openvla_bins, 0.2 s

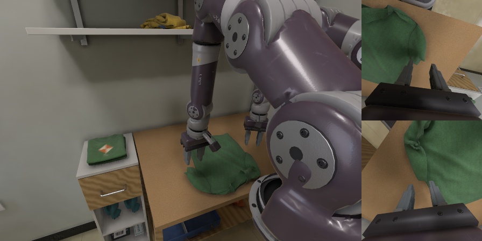R 333 101 778, 0 89 45, -98 -9 18, 39. L 48 144 632, -4 82 57, -91 20 -36, 43. Base. Camera 1322, 0 -89 -46

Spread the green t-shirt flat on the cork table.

124 137 132 128 137 132 106 127 138 140 124 131 123 116 128 128 128
